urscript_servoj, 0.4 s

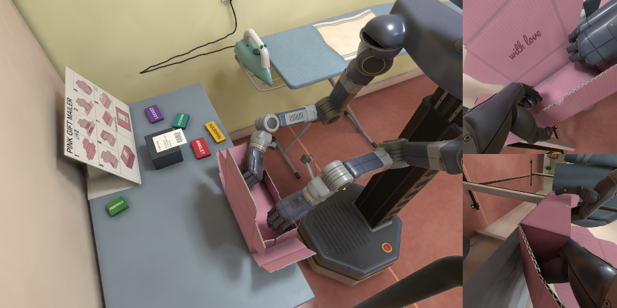R joints 42 18 -45 90 59 -53 -120, 584 -130 39, 86 3 -51, -3 100 0, 0, tips 16 43 124, 21 55 126, 5 54 125, -13 53 122, -28 51 109. L joints 96 -40 -102 103 -36 -63 -6, 500 40 42, 12 -1 -99, -99 0 -12, 58, tips 15 -12 125, 21 -84 126, 4 -87 126, -12 -85 122, -28 -85 109. Torso joints 543. Base. Camera 773 357 954, -20 -55 -81, -92 38 -3
servoj([0.7392, 0.3179, -0.7903, 1.5731, 1.0250, -0.9239, -2.0955]) # right
rq_move(255) # right
set_thumb([0.016, 0.043, 0.124]) # right
set_index([0.021, 0.055, 0.126]) # right
set_middle([0.005, 0.054, 0.125]) # right
set_ring([-0.013, 0.053, 0.122]) # right
set_little([-0.028, 0.051, 0.109]) # right
servoj([1.6771, -0.7012, -1.7743, 1.7930, -0.6324, -1.1064, -0.1046]) # left
rq_move(100) # left
set_thumb([0.015, -0.012, 0.125]) # left
set_index([0.021, -0.084, 0.126]) # left
set_middle([0.004, -0.087, 0.126]) # left
set_ring([-0.012, -0.085, 0.122]) # left
set_little([-0.028, -0.085, 0.109]) # left
set_torso([0.543])
set_base([0.000, 0.000, 0.0000])

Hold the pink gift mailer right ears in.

servoj([0.7426, 0.3091, -0.7905, 1.5562, 1.0497, -0.9094, -2.1444]) # right
set_thumb([0.020, 0.077, 0.106]) # right
set_index([0.019, 0.034, 0.116]) # right
set_middle([0.005, 0.046, 0.121]) # right
set_ring([-0.012, 0.046, 0.118]) # right
set_little([-0.028, 0.052, 0.109]) # right
servoj([1.4023, -0.4873, -1.6058, 2.0007, -0.4560, -0.9185, -0.0259]) # left
rq_move(110) # left
set_index([0.021, -0.082, 0.125]) # left
set_middle([0.004, -0.081, 0.125]) # left
set_ring([-0.012, -0.082, 0.122]) # left
set_base([0.000, 0.000, 0.0003])
